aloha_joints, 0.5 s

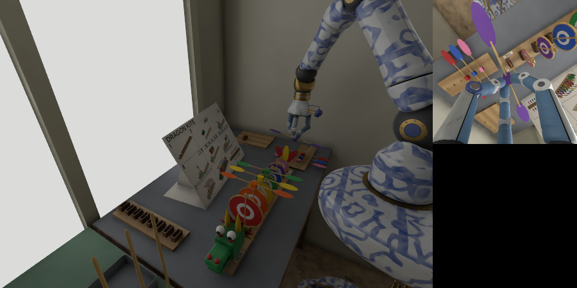R joints 30 32 -15 110 19 45 -86, 387 -260 178, 0 13 -99, 87 49 7, 7, tips 0 -7 145, 18 9 147, -7 4 146. Torso joints 576. Base. Camera 186 618 592, 50 -73 -46, -84 -55 -4
[0.523, 0.558, -0.258, 1.918, 0.328, 0.793, -1.506, 0.05, 0.000, -0.007, 0.145, 0.018, 0.009, 0.147, -0.007, 0.004, 0.146, 0.576, 0.000, 0.000, 0.000]

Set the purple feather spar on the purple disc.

[0.333, 0.447, -0.215, 2.089, 0.322, 0.710, -1.307, 0.00, 0.001, -0.005, 0.144, 0.008, 0.005, 0.142, 0.000, 0.004, 0.143, 0.576, 0.000, 0.000, 0.000]
